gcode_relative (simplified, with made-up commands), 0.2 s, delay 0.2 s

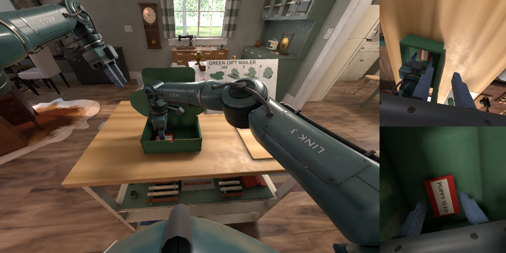R 543 86 887, 0 0 -100, -100 1 0, 61. L 618 229 1100, -1 -34 -94, 100 0 -1, 34. Base. Camera 115 -5 1283, 77 -5 -64, -6 -100 0

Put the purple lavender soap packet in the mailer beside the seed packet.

T1 G91 G1 X-1.3 Y-30.5 Z33.1
